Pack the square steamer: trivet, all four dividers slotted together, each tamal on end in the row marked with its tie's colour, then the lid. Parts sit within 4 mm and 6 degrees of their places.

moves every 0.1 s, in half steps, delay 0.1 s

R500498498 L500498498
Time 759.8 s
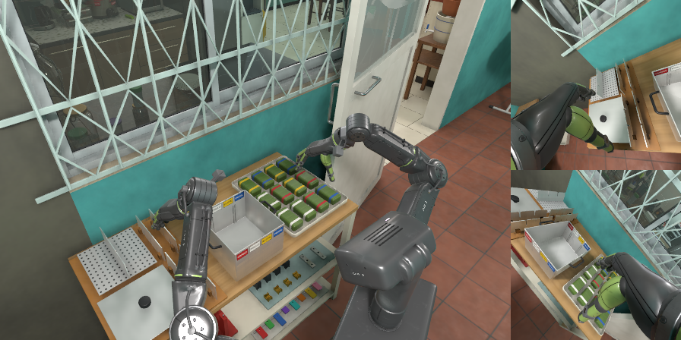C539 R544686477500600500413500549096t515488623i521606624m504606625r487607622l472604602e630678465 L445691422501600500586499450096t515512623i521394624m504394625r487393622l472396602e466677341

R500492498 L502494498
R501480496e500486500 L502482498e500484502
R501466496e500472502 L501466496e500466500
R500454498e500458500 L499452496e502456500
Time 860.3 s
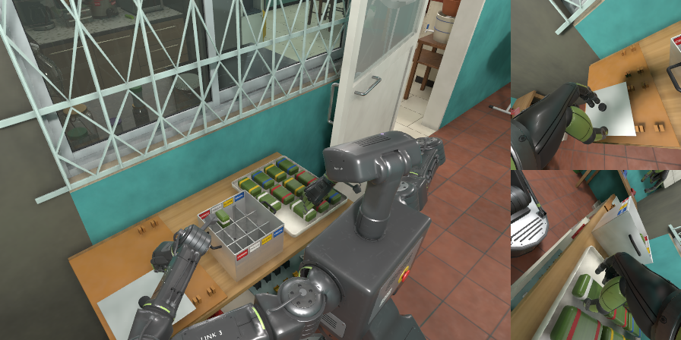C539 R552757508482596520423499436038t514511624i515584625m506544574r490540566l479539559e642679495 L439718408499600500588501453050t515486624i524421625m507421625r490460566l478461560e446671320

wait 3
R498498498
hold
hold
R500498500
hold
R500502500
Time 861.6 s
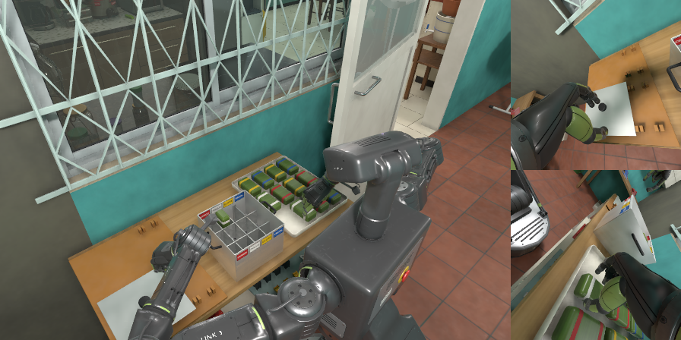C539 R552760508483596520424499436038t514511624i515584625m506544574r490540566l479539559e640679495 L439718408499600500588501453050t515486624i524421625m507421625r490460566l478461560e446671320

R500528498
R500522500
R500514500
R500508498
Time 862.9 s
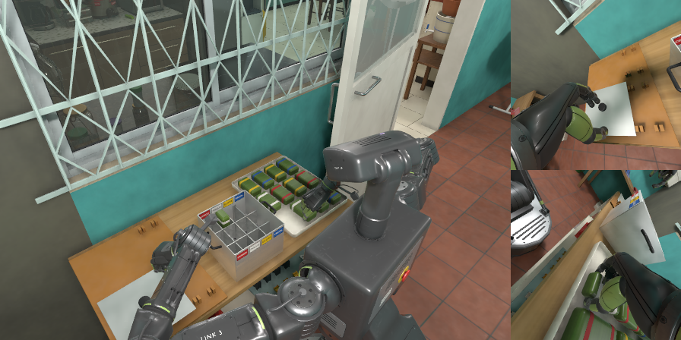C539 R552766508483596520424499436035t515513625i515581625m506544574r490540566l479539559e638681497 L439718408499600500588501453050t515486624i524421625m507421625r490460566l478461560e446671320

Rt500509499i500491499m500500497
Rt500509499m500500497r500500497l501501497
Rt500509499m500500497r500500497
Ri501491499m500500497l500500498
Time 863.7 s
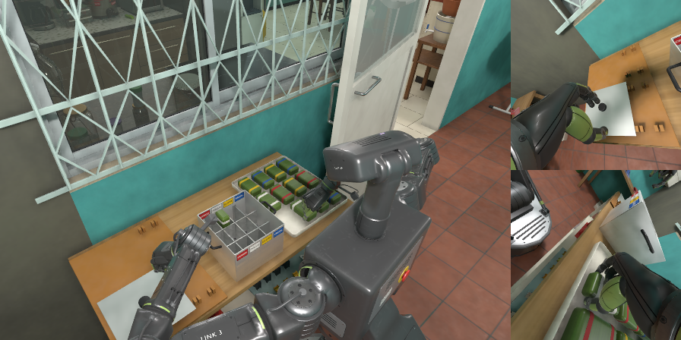C539 R552766508483596520424499436032t515514624i515579625m506544567r490540559l479540553e638681497 L439718408499600500588501453050t515486624i524421625m507421625r490460566l478461560e446671320

R500450500m500500497l500501498
R500430498m500501498r500501499
R502414498
R497406494500504500500
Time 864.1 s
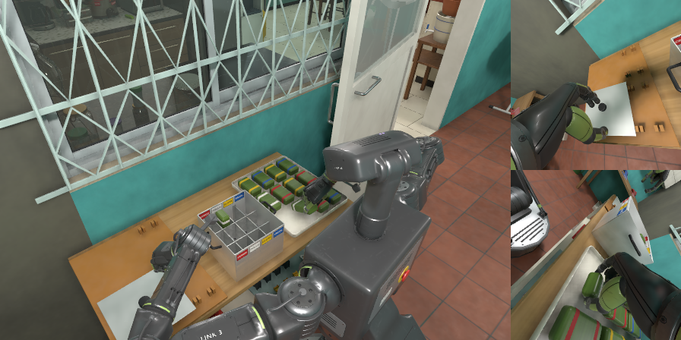C539 R552754508482596520424499435033t515514624i515579625m506545564r490541557l478541551e641678495 L439718408499600500588501453050t515486624i524421625m507421625r490460566l478461560e446671320

R491406491500508500500m500500499r499501499
R481412485500516498500
R472420478500526498500
R466428473498532498500
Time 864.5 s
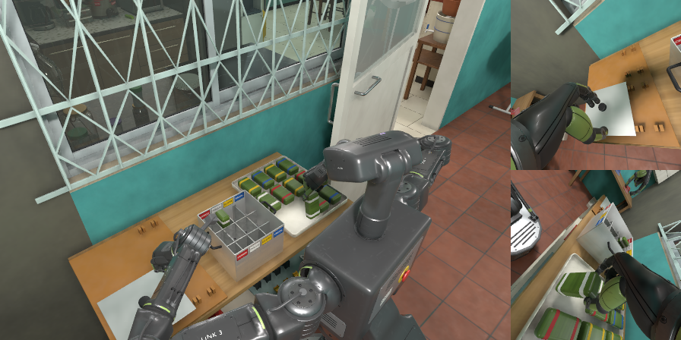C539 R549735506485597521418500443033t515514624i515579625m506545563r490542556l478541551e645675492 L439718408499600500588501453050t515486624i524421625m507421625r490460566l478461560e446671320

R461434470498536498500
R459434468497540496500
R456434466498540498500
R456434466496540499500e456486529 Le502500500
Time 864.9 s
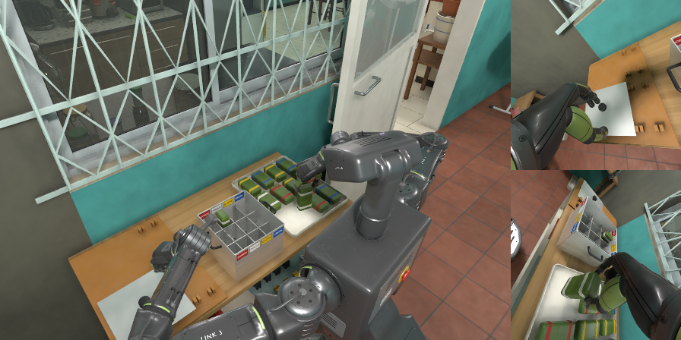C539 R541721499493597523406501466033t515514624i515579625m506545562r490542556l478541551e642674495 L439718408499600500588501453050t515486624i524421625m507421625r490460566l478461560e446671320

R458436466496538499500e448480530
R456442466498538498500
R454454463497540496500
R449466459498540498500
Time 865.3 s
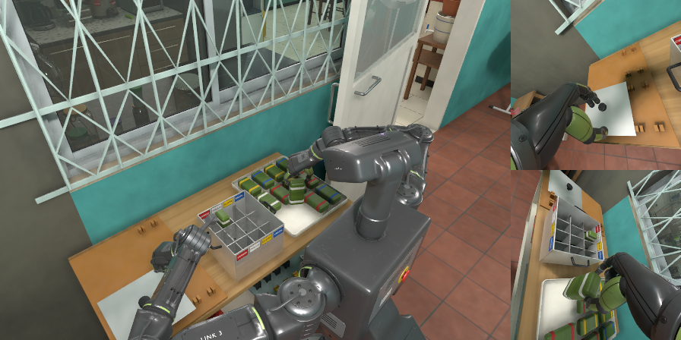C539 R532709492501598521400502494033t515514624i515579625m506545562r490542556l478541551e630671501 L439718408499600500588501453050t515486624i524421625m507421625r490460566l478461560e446672320

R445482456498538498500
R442492454496538499500
R442496454498538498500e381470514
R442498454498538498500e379468504
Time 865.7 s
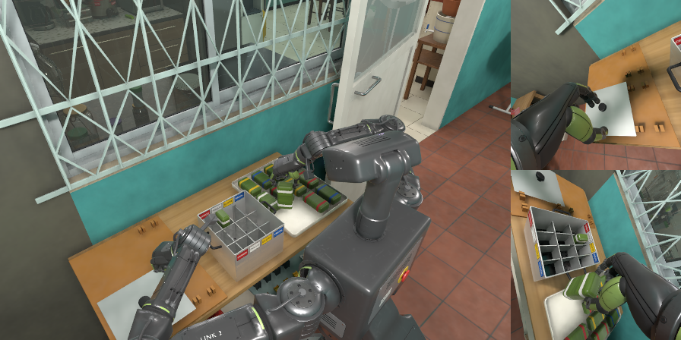C539 R520706483509598517403505522033t515514624i515579625m506545562r490542556l478541551e608666508 L439718408499600500588501453050t515486624i524421625m507421625r490460566l478461560e446671320

R442496454498538498500
R444498452497538496500
R444498452498538498500
R442496454498538498500
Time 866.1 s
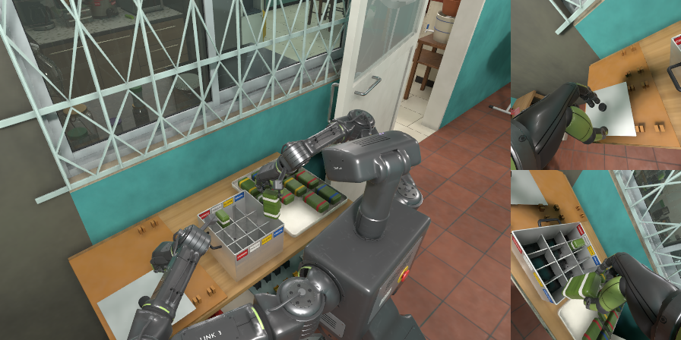C539 R508706472516598512413509548033t515514624i515579625m506545562r490542556l478541551e582660507 L439718408499600500588501453050t515486624i524421625m507421625r490460566l478461560e446671320

R442496454498538498500e396474457
R447498456498534498500e412460451
R449498459498530498500e423462449
R456496464500524500500e438464451
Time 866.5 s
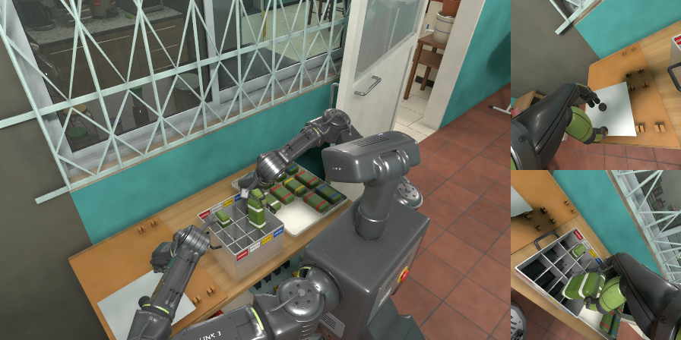C539 R495706462521598505429511569033t515514624i515579625m506545562r490542556l478541551e560654498 L439718408499600500588501453050t515486624i524421625m507421625r490460566l478461560e446671320

R465496471500516500500e453472459
R477496479500508500500e469486472
R486498488e481498485
R495498495e491500493
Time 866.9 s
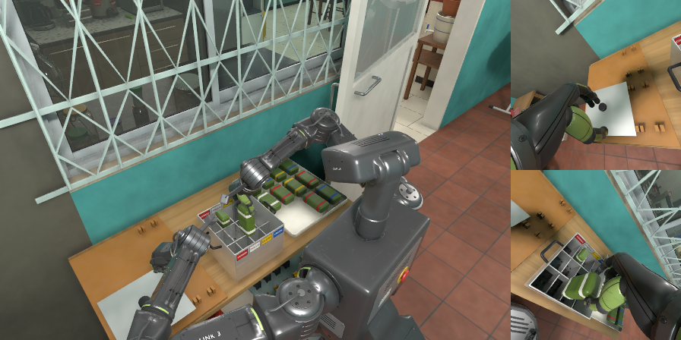C539 R488706456522597503437512577033t515514624i515579625m506545562r490542556l478541551e549648489 L439718408499600501588501453050t515486624i524421625m507421625r490460566l478461560e446671320

R500496498
R502496500
hold
hold
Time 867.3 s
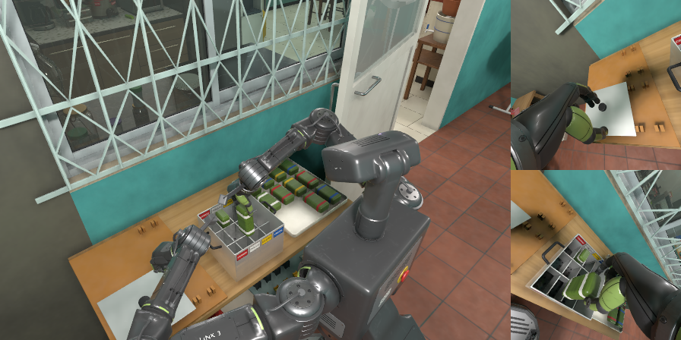C539 R487706456522597503437512577033t515514624i515579625m506545562r490542556l478541551e548648489 L439718408499600501588501453050t515486624i524421625m507421625r490460566l478461560e446671320

hold
hold
R504496501
hold
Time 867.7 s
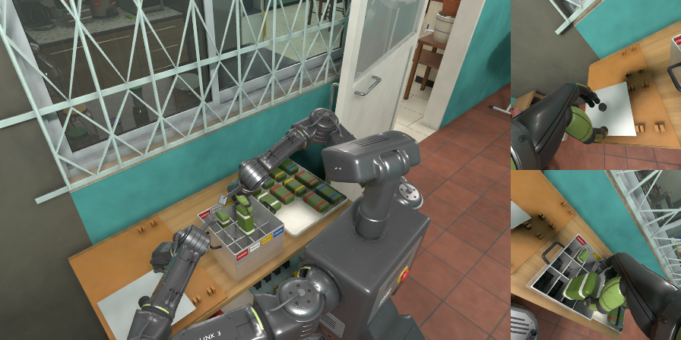C539 R487706456522597503437512576033t515514624i515579625m506545562r490542556l478541551e548648489 L439718408499600501588501453050t515486624i524421625m507421625r490460566l478461560e446671320

hold
hold
R504504499
R504514497
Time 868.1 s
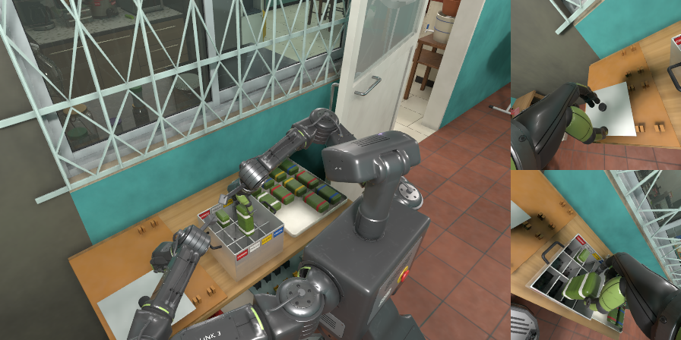C539 R487706456522597503437512576033t515514624i515579625m506545562r490542556l478541551e548648489 L439718408499600501588501453050t515486624i524421625m507421625r490460566l478461560e446671320

R504530497
R503542495500500498500
R504554497
R502564500
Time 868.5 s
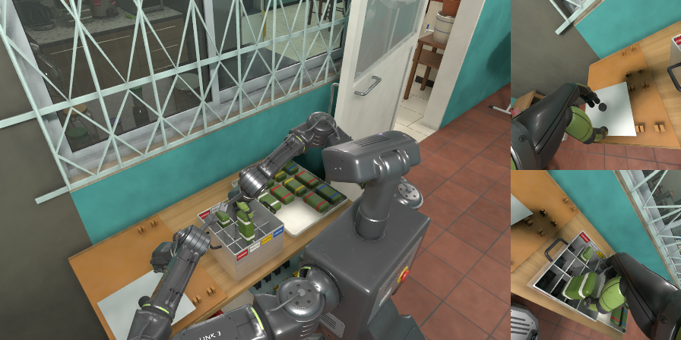C539 R488714455523597503437513576033t515514624i515579625m506545562r490542556l478541551e547652489 L439718408499600501588501453050t515486624i524421625m507421625r490460566l478461560e446671320

R502570500
R504572499e488534498
R504566499502500502500
R502558500
